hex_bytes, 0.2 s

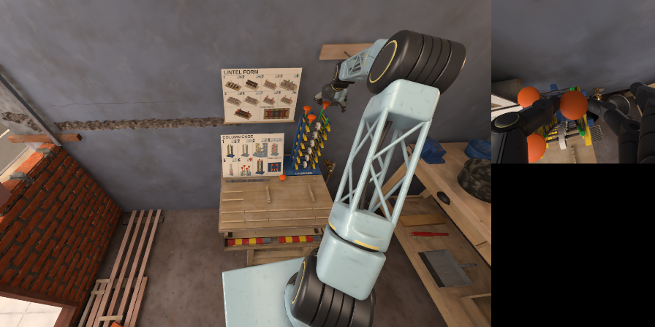R 447 564 971, 12 82 56, 98 0 -21, 36, tips 0 -30 175, 30 95 176, 0 29 177, -30 94 176. Base. Camera 1079, 0 74 68, 100 0 0

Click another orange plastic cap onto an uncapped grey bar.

8BE8058D17EA8007F1DCA800800800800800800800800800800800800800800800
